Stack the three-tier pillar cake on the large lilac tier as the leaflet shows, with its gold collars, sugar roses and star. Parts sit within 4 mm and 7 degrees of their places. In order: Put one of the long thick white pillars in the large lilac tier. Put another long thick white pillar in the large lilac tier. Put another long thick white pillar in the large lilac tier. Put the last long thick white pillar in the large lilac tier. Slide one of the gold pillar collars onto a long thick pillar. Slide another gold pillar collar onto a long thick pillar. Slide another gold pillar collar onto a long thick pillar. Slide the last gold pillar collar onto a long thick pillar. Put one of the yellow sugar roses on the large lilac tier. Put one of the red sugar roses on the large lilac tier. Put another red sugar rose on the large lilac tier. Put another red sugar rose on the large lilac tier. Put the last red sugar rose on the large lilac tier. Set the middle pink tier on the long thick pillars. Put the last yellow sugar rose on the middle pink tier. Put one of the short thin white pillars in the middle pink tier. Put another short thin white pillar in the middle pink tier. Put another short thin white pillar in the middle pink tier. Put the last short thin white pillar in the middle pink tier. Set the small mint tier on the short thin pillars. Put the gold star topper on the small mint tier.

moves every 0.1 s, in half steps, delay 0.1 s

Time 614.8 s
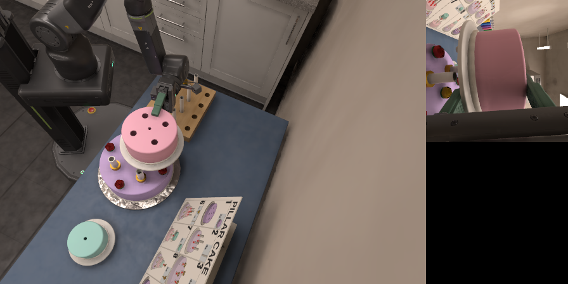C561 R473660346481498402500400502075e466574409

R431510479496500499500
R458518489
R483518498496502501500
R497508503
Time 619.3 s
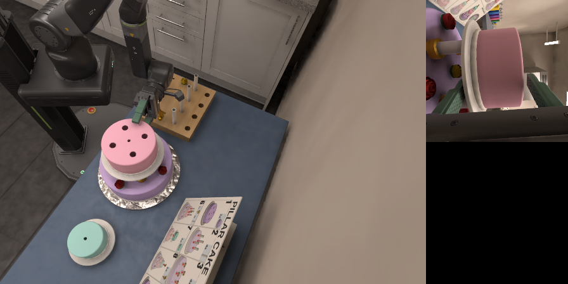C561 R462670347479504402500400496089e469579403

R513490573516500496500
R513486573518502496494
R518492570527504492500
R524504568538506487487
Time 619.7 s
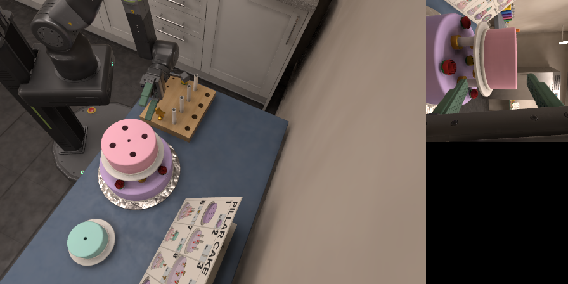C561 R466668363479518404496402483089e465571421

R528520576548506485500
R530534583552506484483
R533540589553506481500
R536542590555508481492
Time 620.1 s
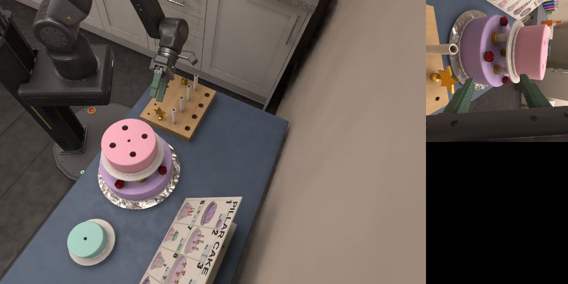C561 R472674380479552418484415450068e452560432

R536540590556508483500
R536538590556508483493
R536538592556506483500
R536536592556506483492
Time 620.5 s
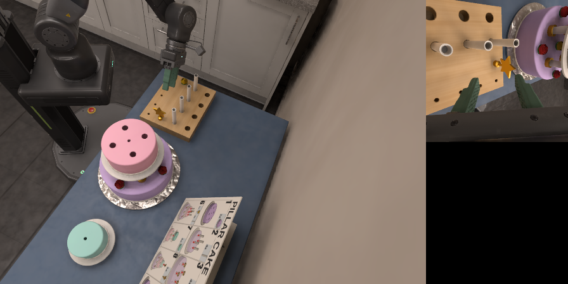C561 R481683400485584447471445422053e444555436

R536534592556508483500
R536532590553508481495
R531532581548506485500
R525534564538504489500
